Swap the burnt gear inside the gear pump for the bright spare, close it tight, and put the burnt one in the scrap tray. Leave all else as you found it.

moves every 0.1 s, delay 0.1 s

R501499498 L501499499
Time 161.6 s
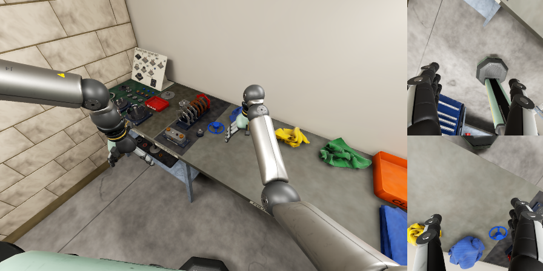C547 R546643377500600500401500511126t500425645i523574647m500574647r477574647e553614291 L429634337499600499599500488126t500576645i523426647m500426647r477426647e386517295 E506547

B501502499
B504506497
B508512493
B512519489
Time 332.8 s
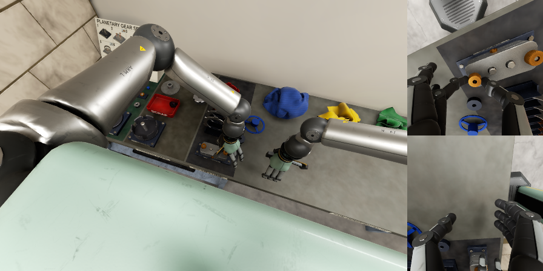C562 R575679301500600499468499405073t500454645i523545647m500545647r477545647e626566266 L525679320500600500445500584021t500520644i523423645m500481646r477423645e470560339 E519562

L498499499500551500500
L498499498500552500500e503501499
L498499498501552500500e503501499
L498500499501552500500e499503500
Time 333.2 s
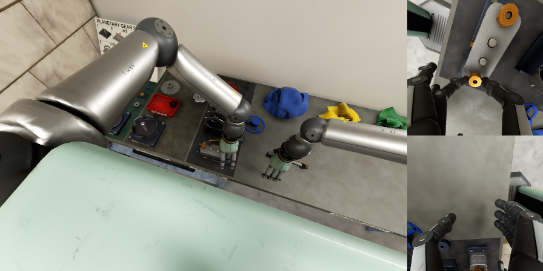C562 R575679301500600499468499405073t500454645i523545647m500545647r477545647e626566266 L525679320500600500508500600021t500520645i523423645m500482646r477423645e471559338 E519562

L498499499501553500500m500510496e499503500
L498499499500552500500e500500500
L498500499500552500500e500500500
L498499499501552500500m500509497e500500500
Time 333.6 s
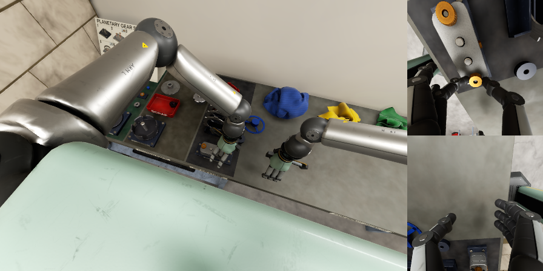C562 R575679301500600499468499405073t500454645i523545647m500545647r477545647e626566266 L525679320500600500576500565021t500521645i523423645m500482646r477423645e471559339 E519562

L498499499501552500500e499503500
L498500499500552500500
L498499499500552500500e501497500
L498499499501553500500e499502500
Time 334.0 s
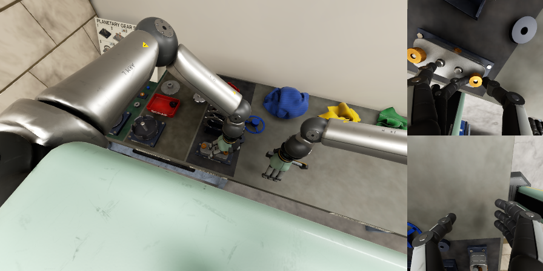C562 R575679301500600499468499405073t500454645i523545647m500545647r477545647e626566266 L524679320500600500599500484021t500521645i523422645m500483646r477423645e471558338 E519562

L498500499501552500500e499502500
L498499499500551500500e499503500
L498499499500551500500e500500500
L498500499500550500500e500500500
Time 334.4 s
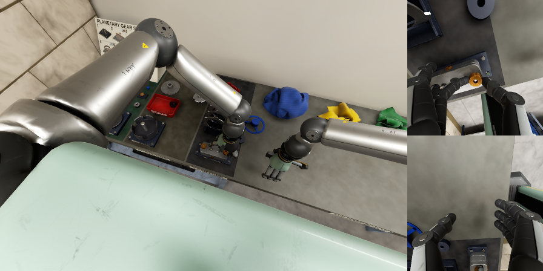C562 R575679301500600499468499405073t500454645i523545647m500545647r477545647e626566266 L524679320500600500560500420021t500521645i523422645m500482646r477423645e471559339 E519562

L498500499501543500500
L498499499500532500500
L498499499500518500500
hold
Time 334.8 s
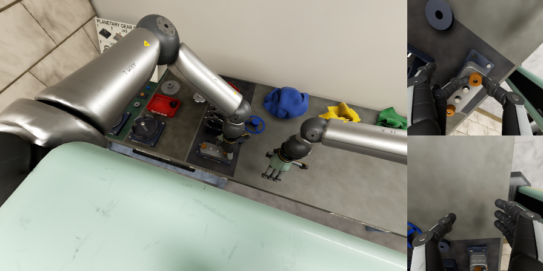C562 R575679301500600499468499405073t500454645i523545647m500545647r477545647e626566266 L524680320500600500516500401021t500520644i523422645m500482646r477423645e472557338 E519562

hold
L498499499500498500500t500495499m500507498
L498499499500496500500t500498499m500503499
L498499499500491500500t500501500m500499500
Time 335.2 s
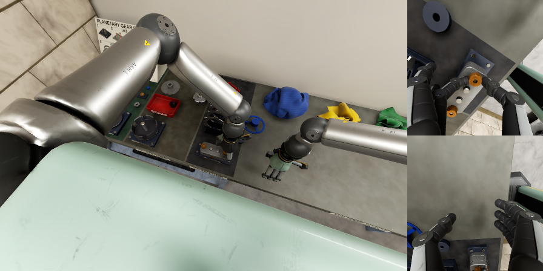C562 R575679301500600499468499405073t500454645i523545647m500545647r477545647e626566266 L524679320500600500517500401021t500520645i523422645m500481646r477423645e472557338 E519562

L498498499500484500500
L499497499500471500500t500501500
L499496499500459500500t500501500m500499500
L499495500500450499500t500503500i500498499m500497500r500498499
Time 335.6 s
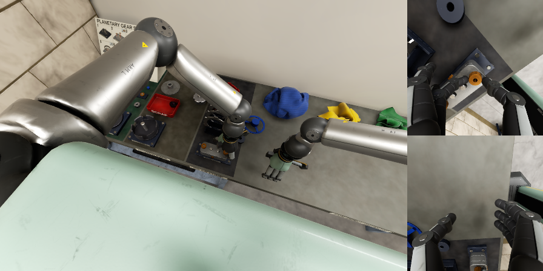C562 R575679301500600499468499405073t500454645i523545647m500545647r477545647e626566266 L524679320500600500547500412024t500522645i523422645m500480647r477423645e471559339 E519562

L499496500500445499500t500504500
L499498499500443500500t500503500
L499499499500443500500t500501500i500491495r500491495
L500499499500443500500i500487493m500499500r500484491
